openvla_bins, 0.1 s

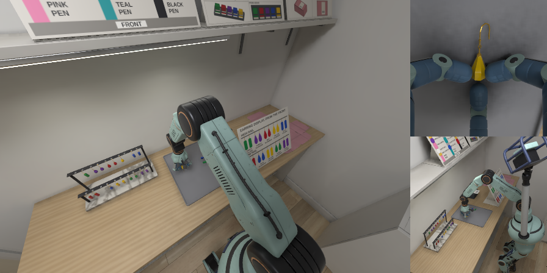R -146 189 859, 0 72 69, -100 -3 4, 14, tips 0 -16 132, 13 8 132, -13 7 132. Base. Camera 739, 0 -72 -70

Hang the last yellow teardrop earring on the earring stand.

128 128 128 128 128 128 18 128 128 128 128 128 128 128 128 128 128 128 128
